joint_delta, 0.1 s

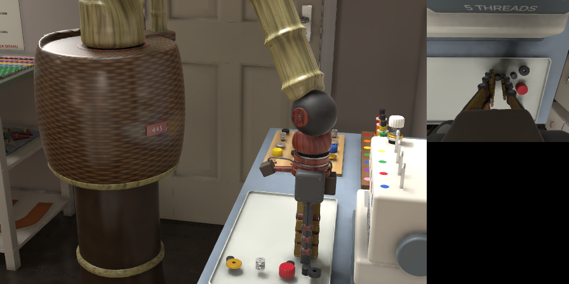R joints 0 52 35 63 -1 30 -37, 686 -7 28, 0 -1 -100, 60 -80 1, 13. Torso joints 363. Base. Camera 1300 -800 608, -70 63 -34, 67 74 -1

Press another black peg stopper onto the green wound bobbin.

R489482511519500488512487 B500500500
